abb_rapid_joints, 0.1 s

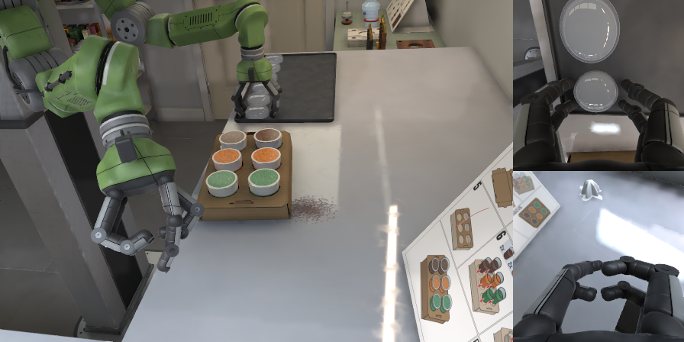R joints 36 -31 51 93 139 84 -91, 410 -528 181, 35 -61 -71, -87 -50 0, 0, tips 0 0 147, 18 11 108, -18 11 108, -18 -11 108. L joints -2 -26 40 84 138 122 -39, 389 186 19, 0 0 -100, 100 1 0, 67, tips 18 41 147, 18 -42 147, -18 -41 147, -18 41 147. Torso joints 832. Base. Camera 618 -856 545, -20 80 -56, 98 17 -9
T_ROB_R: MoveAbsJ [36.3,-31.4,50.8,92.7,138.5,83.5,-90.8], vmax, fine, tool0;
T_ROB_R: g_MoveTo 0.0;
T_ROB_R: Set_thumb [0.4,0.0,146.6];
T_ROB_R: Set_index [18.4,11.2,108.4];
T_ROB_R: Set_middle [-18.4,11.2,108.2];
T_ROB_R: Set_ring [-18.4,-11.3,108.3];
T_ROB_L: MoveAbsJ [-1.9,-25.9,40.0,84.2,138.2,121.8,-39.2], vmax, fine, tool0;
T_ROB_L: g_MoveTo 66.8;
T_ROB_L: Set_thumb [18.1,40.8,146.6];
T_ROB_L: Set_index [18.4,-42.1,146.9];
T_ROB_L: Set_middle [-18.4,-41.0,146.7];
T_ROB_L: Set_ring [-18.4,40.9,146.5];
Set_torso [832.1];
Set_base [0.0,0.0,0.0];

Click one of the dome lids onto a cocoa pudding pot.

T_ROB_R: Set_thumb [0.5,-0.1,146.6];
T_ROB_R: Set_index [18.4,11.4,108.6];
T_ROB_R: Set_middle [-18.4,11.3,108.4];
T_ROB_R: Set_ring [-18.4,-11.4,108.2];
T_ROB_L: MoveAbsJ [-1.9,-26.0,39.9,84.3,138.3,121.6,-39.1], vmax, fine, tool0;
T_ROB_L: g_MoveTo 56.3;
T_ROB_L: Set_thumb [18.1,35.8,146.6];
T_ROB_L: Set_index [18.4,-37.1,146.9];
T_ROB_L: Set_middle [-18.4,-36.0,146.7];
T_ROB_L: Set_ring [-18.4,35.9,146.5];
